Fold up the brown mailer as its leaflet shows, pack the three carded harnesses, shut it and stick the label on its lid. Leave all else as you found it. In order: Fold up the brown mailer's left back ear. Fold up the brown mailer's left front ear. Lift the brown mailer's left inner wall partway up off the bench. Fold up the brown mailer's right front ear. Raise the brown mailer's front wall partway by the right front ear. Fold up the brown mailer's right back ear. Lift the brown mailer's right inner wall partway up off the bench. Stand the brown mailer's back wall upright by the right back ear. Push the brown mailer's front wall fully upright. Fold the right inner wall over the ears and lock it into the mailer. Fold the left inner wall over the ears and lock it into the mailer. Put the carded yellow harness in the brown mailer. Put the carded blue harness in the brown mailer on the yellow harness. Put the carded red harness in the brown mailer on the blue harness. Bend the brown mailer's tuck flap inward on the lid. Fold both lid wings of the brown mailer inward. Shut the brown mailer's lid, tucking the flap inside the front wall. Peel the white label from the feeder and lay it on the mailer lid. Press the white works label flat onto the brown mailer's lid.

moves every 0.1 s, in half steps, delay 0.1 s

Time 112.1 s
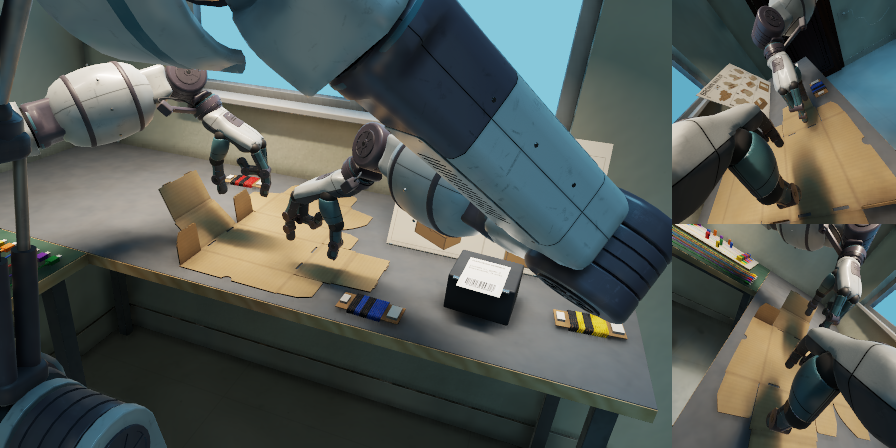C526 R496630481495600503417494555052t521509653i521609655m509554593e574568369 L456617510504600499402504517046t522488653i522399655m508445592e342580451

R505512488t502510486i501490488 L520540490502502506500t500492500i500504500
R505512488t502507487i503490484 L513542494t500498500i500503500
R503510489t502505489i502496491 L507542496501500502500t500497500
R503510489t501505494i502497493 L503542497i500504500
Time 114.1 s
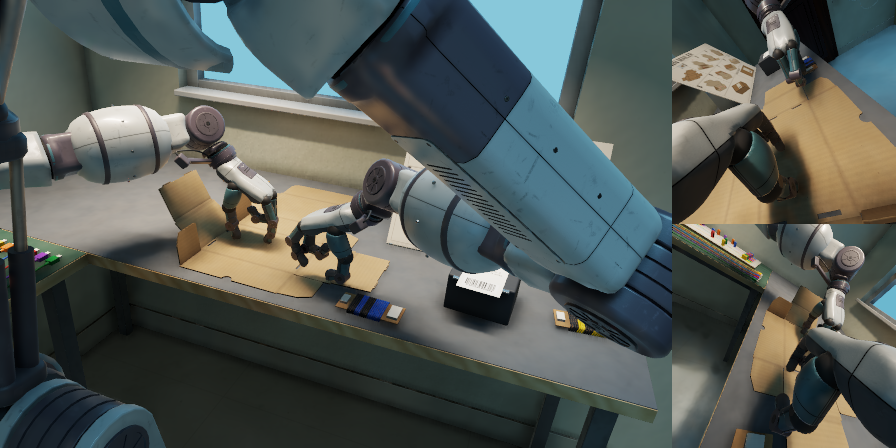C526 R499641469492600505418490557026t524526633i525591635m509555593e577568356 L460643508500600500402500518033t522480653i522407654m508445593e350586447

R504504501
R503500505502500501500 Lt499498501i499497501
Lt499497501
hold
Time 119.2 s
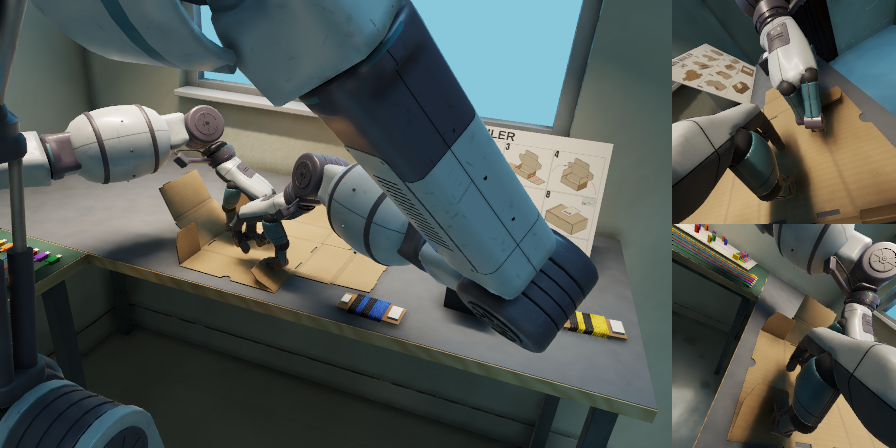C526 R468643483492599506419490557028t524524635i525591635m509555593e559582374 L460643508500600500402500519032t521478653i522406655m508445593e349586447

R506494500t500501499
R521468494 Li498491500
R543452489
R561450482t501501499
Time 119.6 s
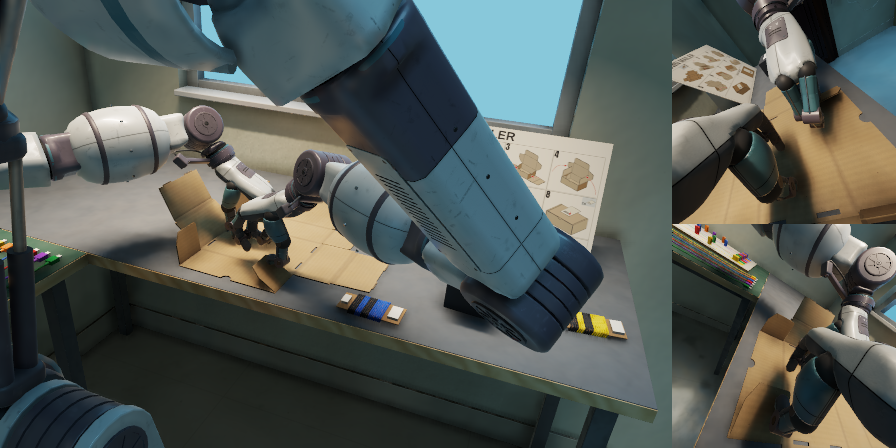C526 R470639482492599507419489557028t524524634i525591635m509555593e560582373 L460643508501600500402501519032t521478653i522406655m508445593e349586447

R560474470496494499500
R544506457494482493500t500501500 Lt499497501
R527534447491472490500 Lt500497501
R522540444490470486500
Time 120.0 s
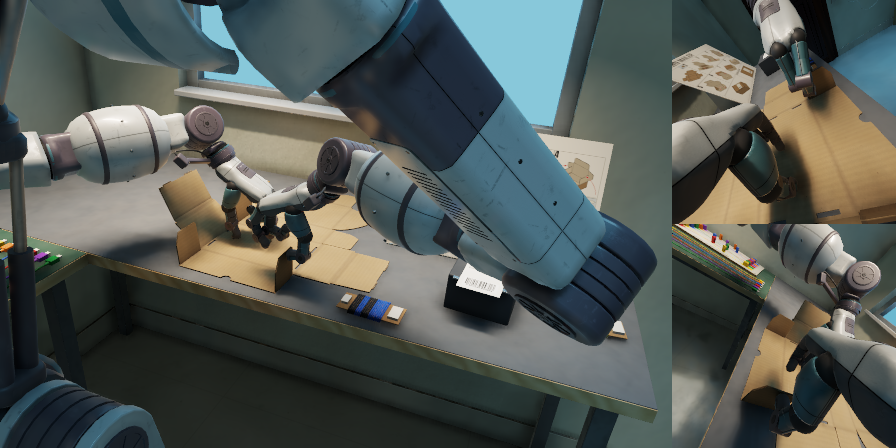C526 R480635474495600505414493551027t524525633i525591635m509555593e569574368 L460643508500600500402500519032t521479653i521406654m508445593e349586447

R517532456491476490500 Lt500497501
R510520477 Li498491501
R503510495498496499500
R501504504
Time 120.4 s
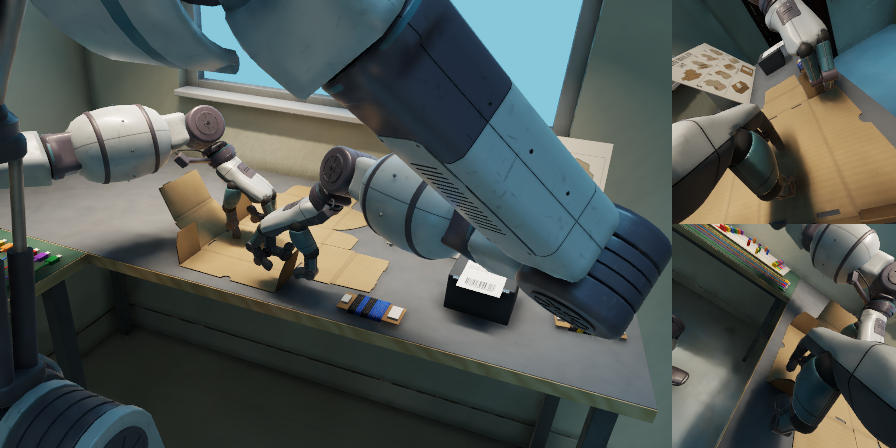C526 R483640466500600500408500539027t524526633i525591635m509555593e572572367 L460643508499600501402499519032t521478654i521406654m508445593e349586447

hold
hold
Lt500498500
R501506504
R501508502
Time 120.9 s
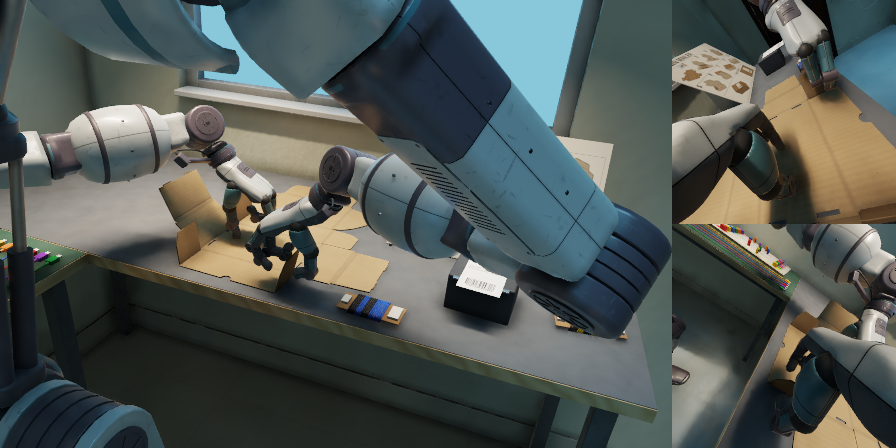C526 R483640466500600500408500539027t524526633i525591635m509555593e572572367 L460643508499600500402499519032t521478654i521406655m508445593e349586447

R500510500
hold
hold
Lt500498499
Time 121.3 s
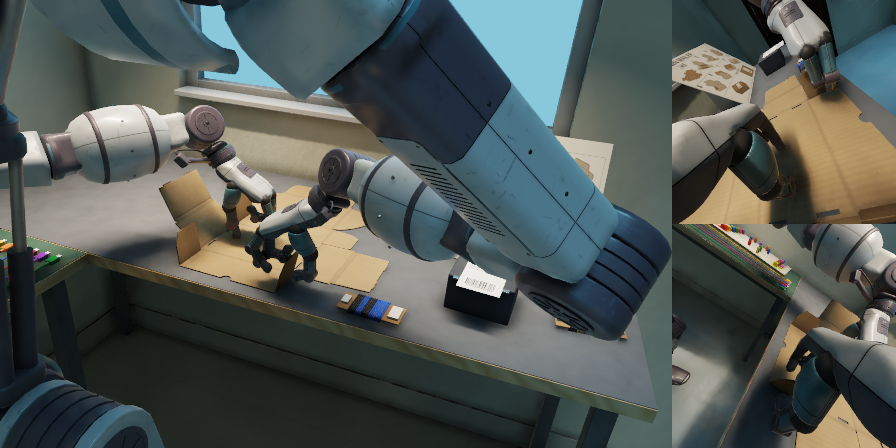C526 R483641465500600500408500539027t524526633i525591635m509555593e572572367 L460643508500600500402499519032t521478654i521406655m508445593e349586447

hold
Rt500502500i500498500
Rt500505500i500495500
Rt500505500 Lt501498500
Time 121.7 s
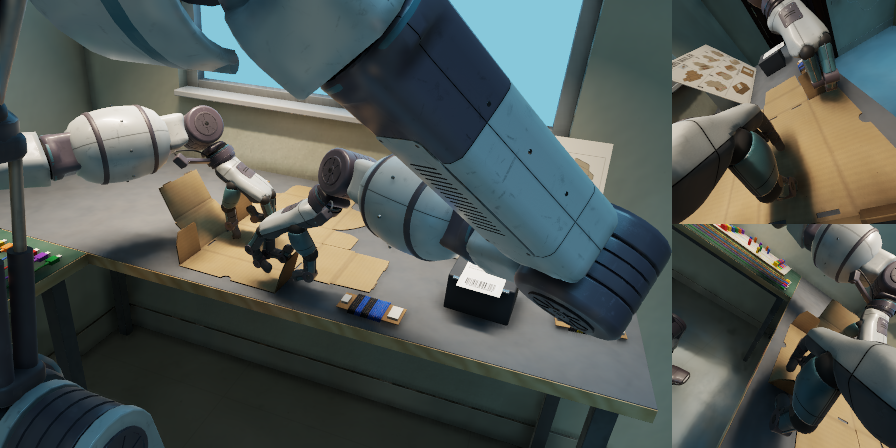C526 R483641466500600500408500539025t524526633i525590635m509555593e572572367 L460643508501600500402500519032t521478653i521406655m508445593e349586447

Rt500504500i500495500
R501502504i500495500
Rt500502500i501495500
R501502504498502501500t500502500i501495500
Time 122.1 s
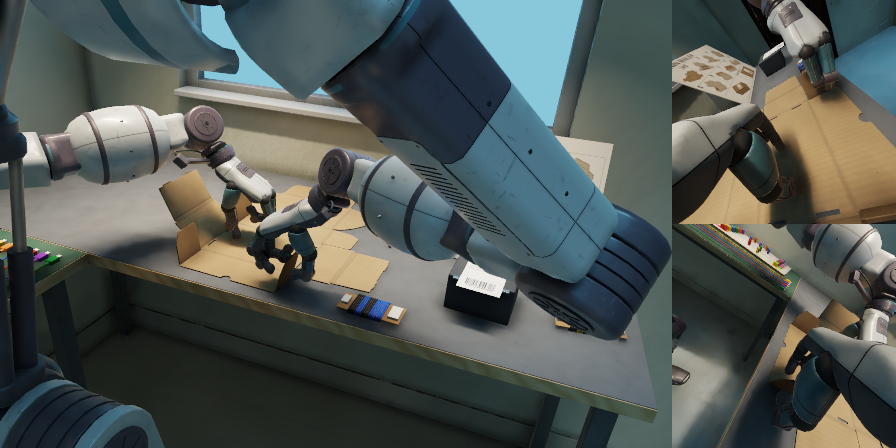C526 R483640466500600500408500539017t524531633i526583635m509555593e572572367 L460643508501600500402501519032t521479653i521406655m508445593e349586447

R501504504t500503500i501495500 Lt500497501
R501506504t500503500i500495500 Li498490500
R501506504500500500500t500504500i500495500
Ri500495500
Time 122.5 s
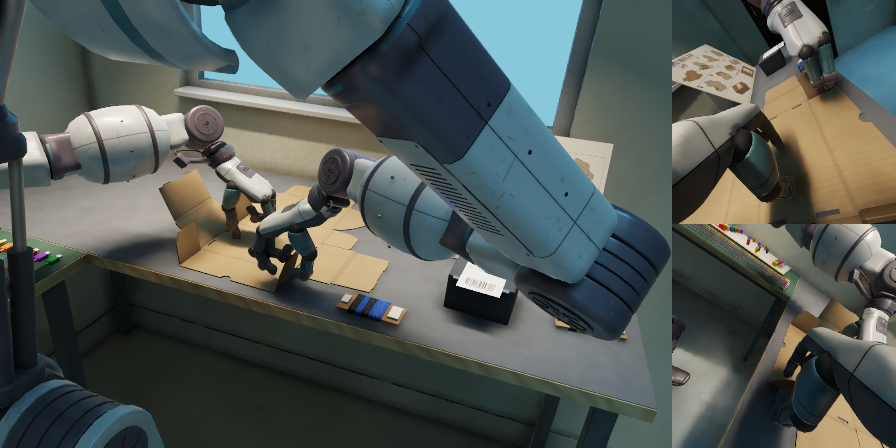C526 R483641466500600500408500540011t524535634i526577635m509555593e572572367 L460643508500600500402500519032t521478653i521406655m508445593e349586447

Rt500504500i501495500 Lt501498501
Rt500503500i501495500
Rt500504499i501495500
Rt500504499i500495500
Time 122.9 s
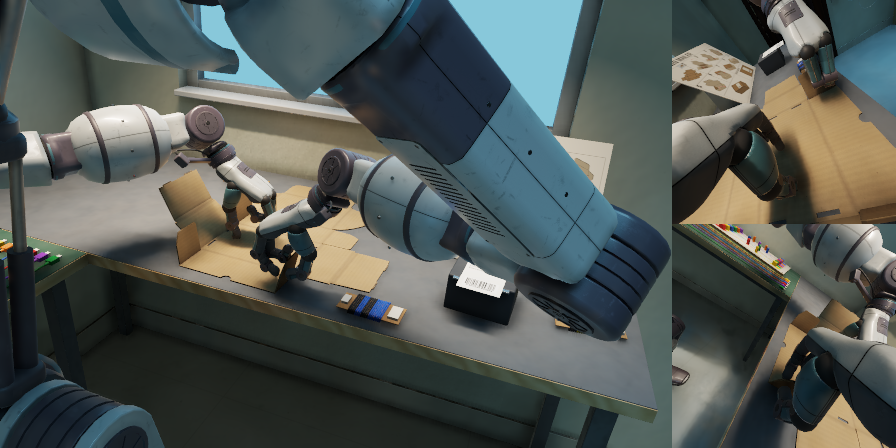C526 R483641466500600500408500540003t524539634i527571635m509555593e572572367 L460643508499600500402499519032t521478654i521406654m508445593e350586447

Rt500505500i500495500 Li498491501
Rt500504500
Rt500499500i500499500 Lt501499500
Rt501504498i501497498m500500498 Li498490501
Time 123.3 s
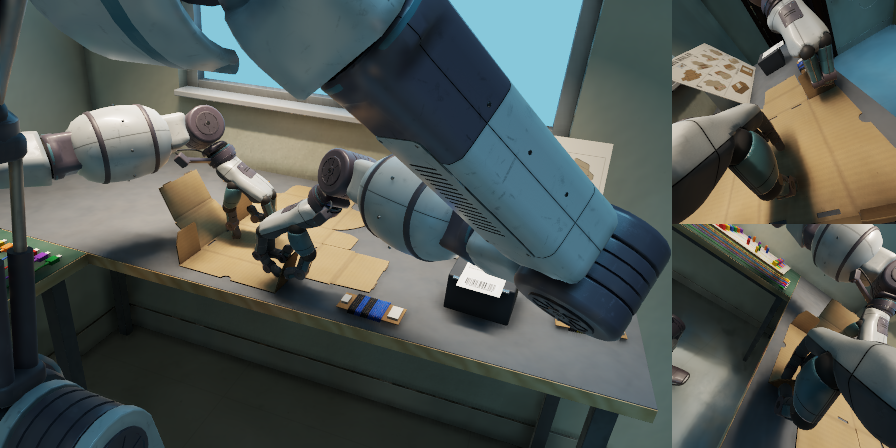C526 R483641466500600500408500540000t524543633i528566635m509555593e572572367 L460643508499600500402499519032t521478654i521406655m508445593e350586447

Rt501510495i502491494m500499496
Rt502517491i503486490
Ri503485490m500500496
R503502503t502518491i503484490m500500496 Lt501499500
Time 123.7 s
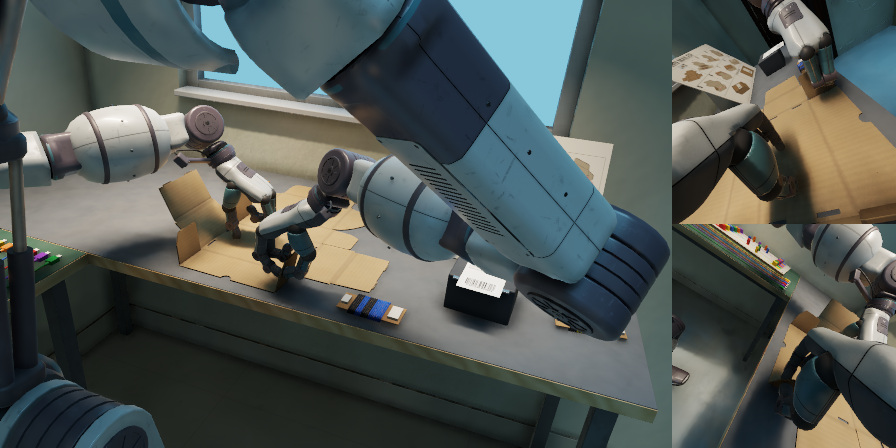C526 R483641466500600500408500540000t524544632i528565634m509555590e572572367 L460643508500600500402500519032t521478653i521406655m508446593e349586447

R504496507
R506490513t502517492m500500496
R508484521 Lt501499500
R510480528
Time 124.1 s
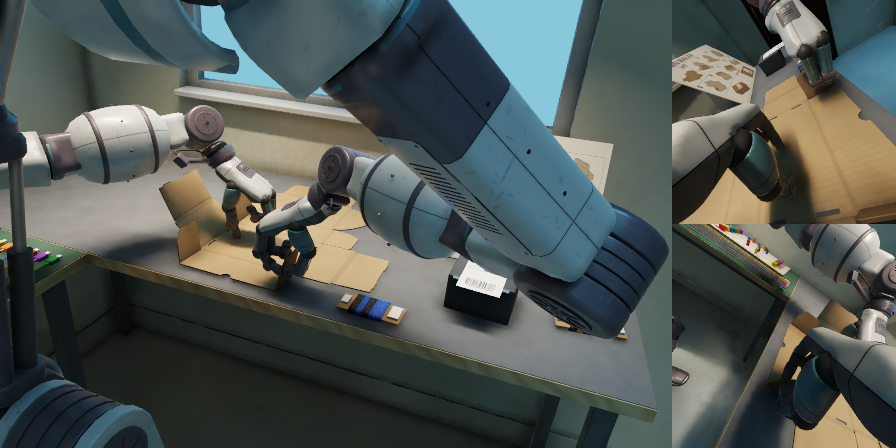C526 R483639467500600500408500540000t524544633i528564635m508556588e572572368 L460643508500600500402500519032t521478653i521406655m508446593e349586447

R513476540m500500496 Li498490500
R514476546
R516480552t502519490m500500497
R517488556m500500497
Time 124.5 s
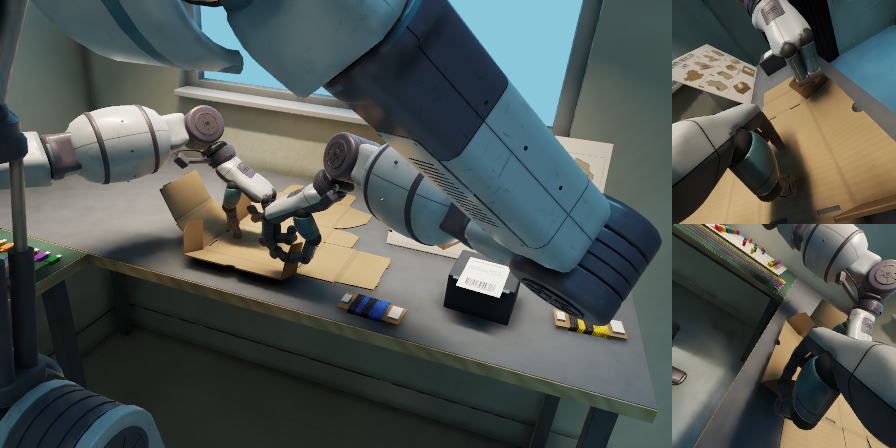C526 R485635473500600499408500540000t525543634i529562634m508558584e571571372 L460643509500600501402500518032t522477653i521404655m508445593e349586447

R520496559 Lt500501501
R523506556 Li499493500
R525516553i503487491m500499498 Lt499502501i499494500
R521522546 Lt499503501i499495500
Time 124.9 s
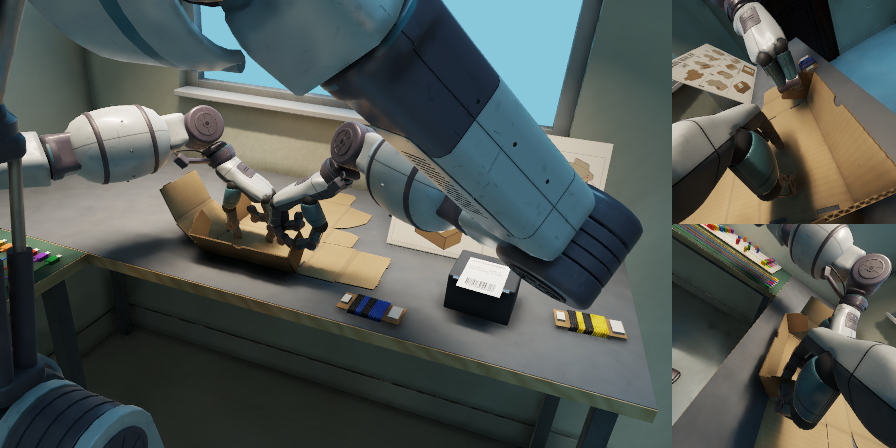C526 R488633482500600500408500540000t524544633i529562634m508558582e570571378 L460643509500600501402500518031t522476653i521403655m508445593e349586447

R515520531
Rm500499498 Lt499504500i499496500
R506512507
hold
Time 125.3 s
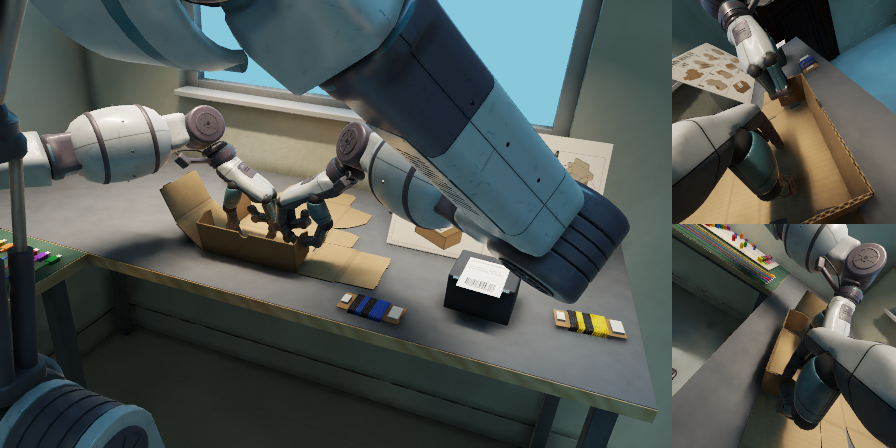C526 R489635487500600500408500540000t523544632i528563634m508557579e568571382 L460643509500600501402500518032t522477653i521404654m508445593e350586447

Rt504517492i503487492 Lt499499500i500501500
Rt502508496i502493496 Lt500494500i501506500m500500497
Rt500499500i500499500 Lt500490499i501510499m500501496
Ri500501500 Lt500489499i501511499
Lm500500496
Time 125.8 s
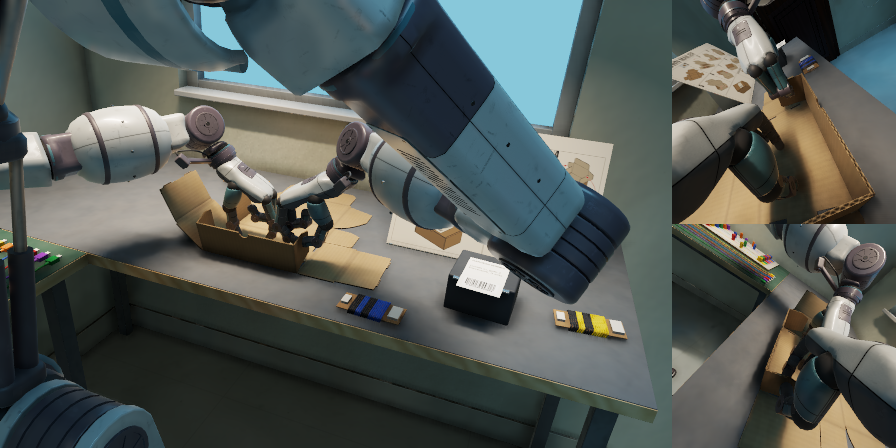C526 R490635487500600500408500540000t524544632i530563634m508556578e568571382 L460643509500600501402500517032t522477653i521404654m508446590e350586447

Rt500499500i500501500 Lt500490499i501510499m500500496
Rt500498500i499502500 Li501509499m500500496
Rt500494501i499506501m500500502 Lt500491500i501508500m500500496
Rt500491501i497514501m500499507 Lt500492500i501507500m500500496
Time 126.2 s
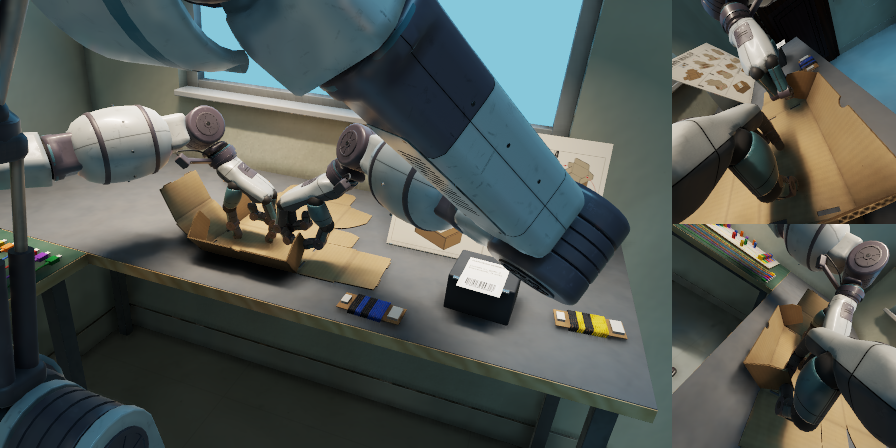C526 R490636487500600500408500540000t523542633i528565634m508556578e568571381 L460643509500600501402500518032t522478653i521405654m508446586e350586447

Rt501490501i498515500m500498509 Lm500500496
Rt501490501i498514500m500498509 Lt500493500m500500496
Rt501490500i499511500m500500507 Lt500494500i501505500m500499498
Rt500490504i499510500m500500505 Lt500495500
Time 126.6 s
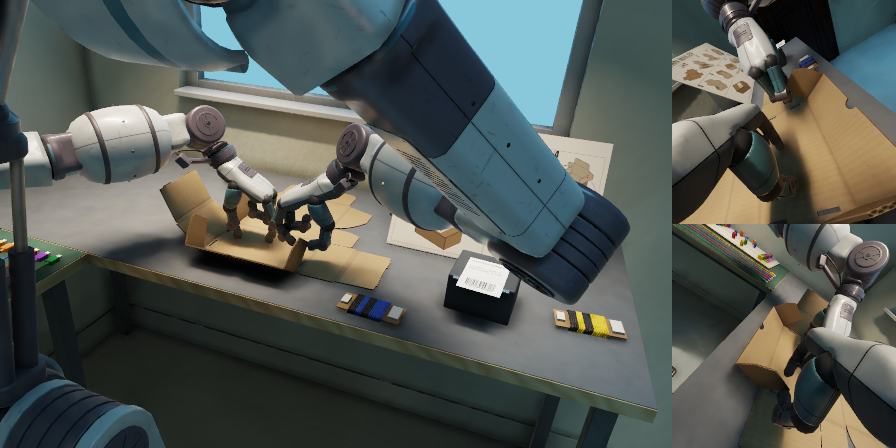C526 R490636487500600500408500540016t524531634i526581635m508554587e568571381 L460643509500600501402500518031t522477653i521405654m508446581e350586447

Rt499494503 Lt500496500i501504500m500499501
Rt500498500 Lt500497500i501503500m500500503
Rt500501497m500500501 Lm500500504
Rt501502497 Li500502500m500500504
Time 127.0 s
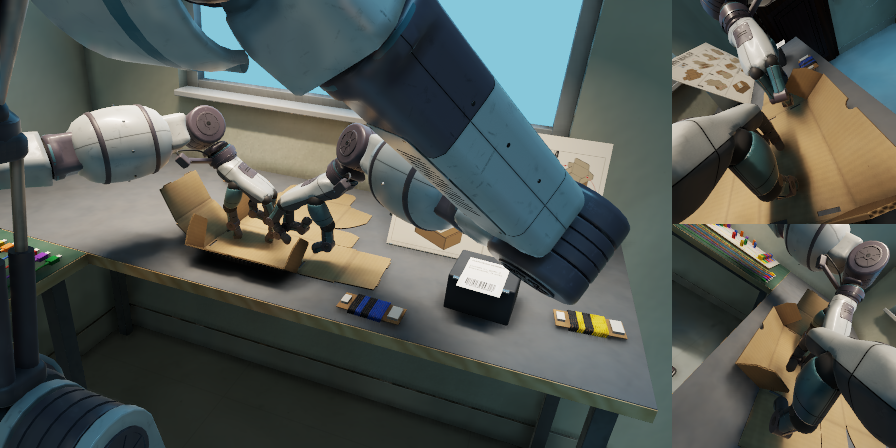C526 R490636487500600500408500540029t524523636i525590635m508554592e568571381 L460643509500600501402499518032t522478653i521405654m508445581e350586447

R502488506 Lm500500503
R503464512t500502499 Li501503500
R510444520500502500500t500501500 Lt500496500m500501500
R515444527500504500500 Li501504500m500500499
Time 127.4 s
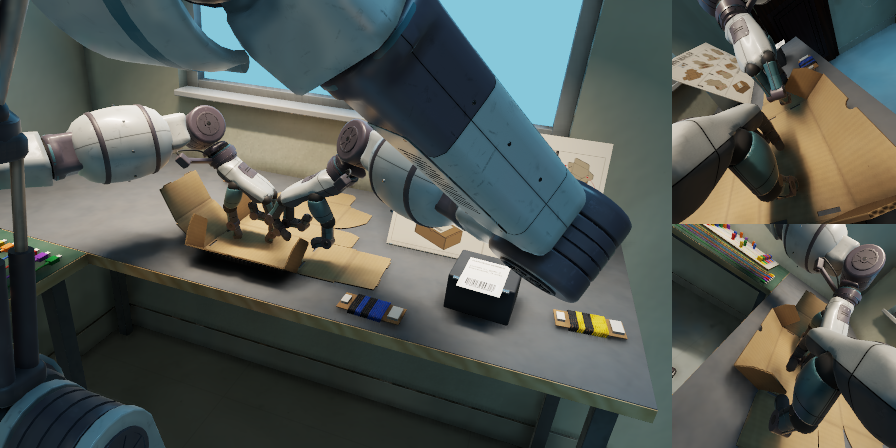C526 R490632487500600500408500540027t524525633i525591635m508554593e569570382 L460643509500600501402499518032t522478653i521405654m508445585e350586447

R531462539501514502500 Lt500495499m500500498
R550488555502524506500
R565512566503532505500e505496497 Lm500500498
R570520568503536505500 Lt500494500i501505500
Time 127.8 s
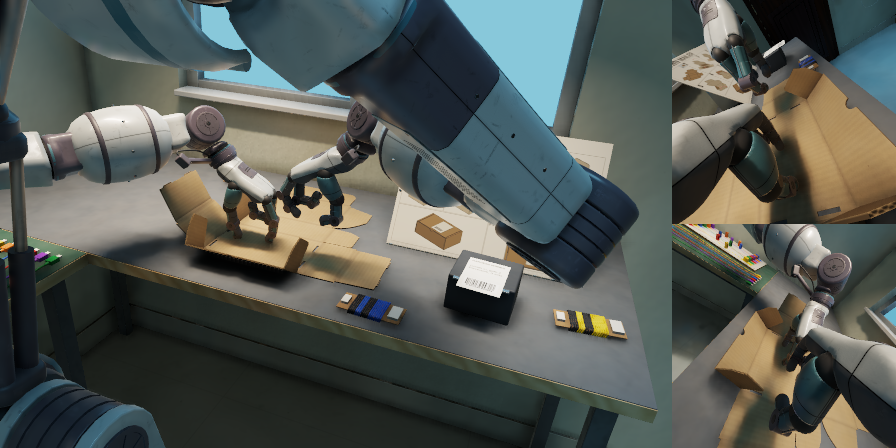C526 R496624494499600501412498548026t524526633i525591635m508554593e570567384 L460643509500600501402500518032t522478653i521405654m508445584e350586447

R570520568505536505500 Lt500493500i501507500m500499497
R569520566505536505500 Lt500492500
R567526565505536505500 Lm500499497
R565534566505536505500
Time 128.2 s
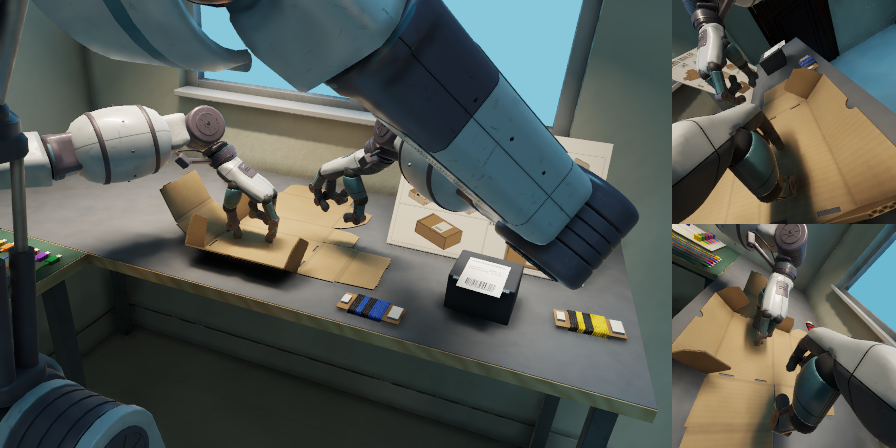C526 R509627507495600504426494567026t524526633i525591635m508554593e570568384 L460643509500600501402500518033t522478653i521406654m508444581e350586447

R549560551505526503500 Lt500494500i501505500
R529586530502514501500 Lt500495500m500500501
R509580512502506499500 Li501504500m500501502
R501546504 Lt500496500m500501503
